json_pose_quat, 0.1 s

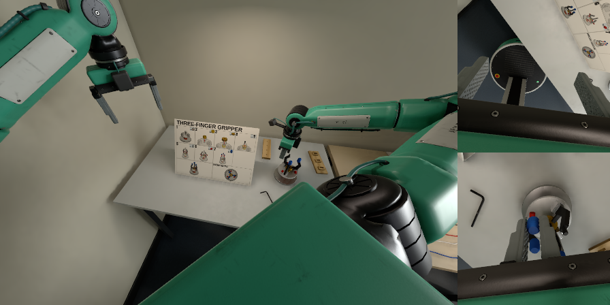R 374 -532 171, 1 1 -100, 42 -91 0, 15. L 579 -50 469, 0 0 -100, 0 -100 0, 110. Base. Camera 121 -48 706, 56 -39 -73, -57 -82 0
{"right": {"position": [0.374, -0.532, 0.171], "rotation": [0.002, -0.976, -0.217, -0.004], "gripper": 0.015}, "left": {"position": [0.579, -0.050, 0.469], "rotation": [0.001, -1.000, 0.000, 0.001], "gripper": 0.110}, "base": [0.000, 0.000, 0.000]}

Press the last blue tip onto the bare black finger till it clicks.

{"right": {"position": [0.366, -0.572, 0.175], "rotation": [0.000, -0.977, -0.215, -0.005], "gripper": 0.000}, "left": {"position": [0.578, -0.051, 0.469]}}
